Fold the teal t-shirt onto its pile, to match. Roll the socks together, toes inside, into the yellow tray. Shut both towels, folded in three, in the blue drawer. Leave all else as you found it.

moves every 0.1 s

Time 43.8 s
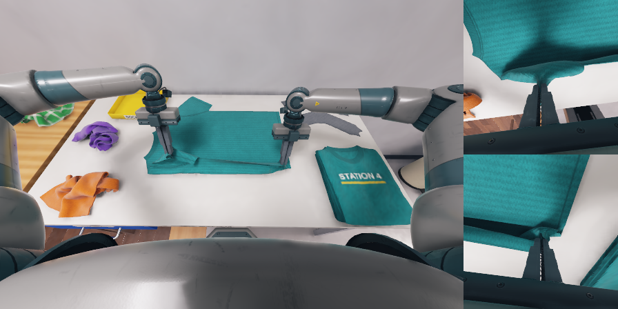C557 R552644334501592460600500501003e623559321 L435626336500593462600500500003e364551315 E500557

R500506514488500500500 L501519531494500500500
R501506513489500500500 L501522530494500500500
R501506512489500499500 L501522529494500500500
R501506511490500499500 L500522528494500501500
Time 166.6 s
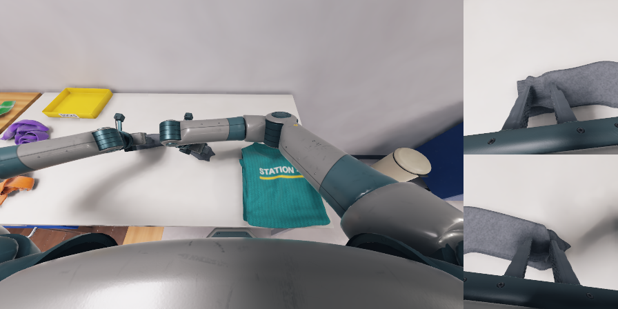C557 R462652356518590539591500458036e535590333 L389651370490579561599499517036e339568273 E500557

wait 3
R502500499
R503500499
hold
R502500499
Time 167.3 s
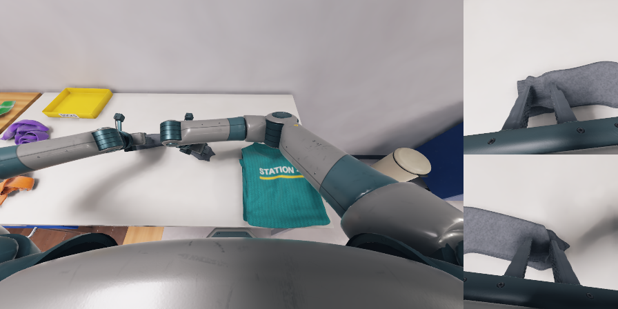C557 R462652356518590539591500458036e535590333 L388651370490579561599499517036e339568273 E500557

hold
hold
R501491500499500500500e499486506 L500492498499499500500
R501482500e499473511 L500482497498499500500
R502470501498500501500e499459516 L500470496497499500500
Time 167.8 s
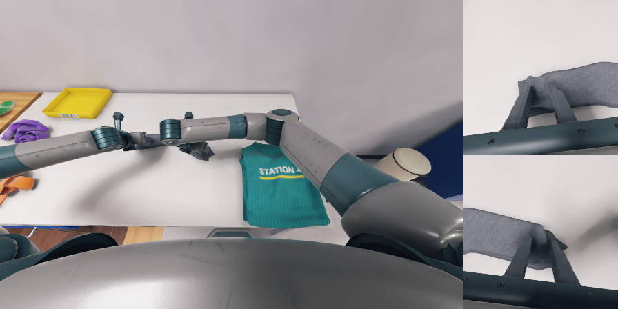C557 R463651356518591539591500458036e535587335 L388650369490579560598499518036e339567272 E500557

R503463500e502449518 L501462494496500500500
R505462499497501502500e504451516 L502461493494501500500
R507464499496501502500e508459513 L502464493493502500500
R512468499495502502500e514464511 L502468493491503500500
